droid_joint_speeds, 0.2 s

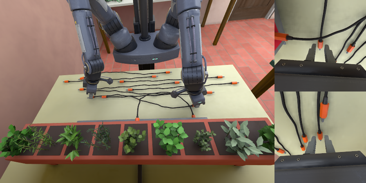R joints -13 42 -25 111 -55 35 124, 444 -329 30, 6 -42 -91, 99 14 -1, 24. L joints -25 58 -35 86 -12 47 107, 529 238 29, -3 31 -95, -100 -9 0, 24. Torso joints 504. Base. Camera 868 2 583, -61 -9 -78, -1 99 -10

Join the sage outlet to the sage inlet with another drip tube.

[0.01, 0.16, -0.05, -0.01, -0.06, -0.14, 0.12, 0.78, 0.06, 0.08, 0.03, 0.00, 0.04, -0.12, 0.00, 0.78, 0.000, 0.000, 0.000, 0.00]
